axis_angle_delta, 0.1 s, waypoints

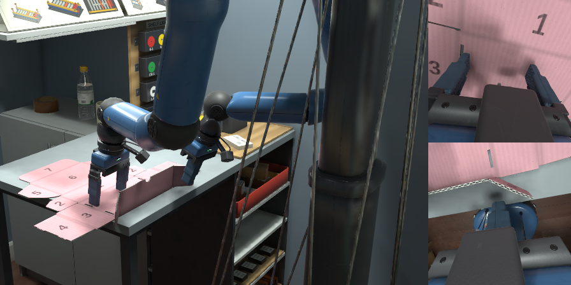R 342 -114 44, 36 6 -93, -4 -100 -8, 0. L 492 32 16, 14 1 -99, 4 -100 0, 94. Base. Camera -445 995 627, 51 -79 -33, -84 -54 2

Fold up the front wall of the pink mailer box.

right position: -0.9 -0.7 -0.6; rotation: 0.92 -0.40 0.00 1.4
left position: -0.2 0.3 -1.1; rotation: 0.03 0.92 -0.39 0.2; gripper: 9.4
base: 0.0 0.0 0.0
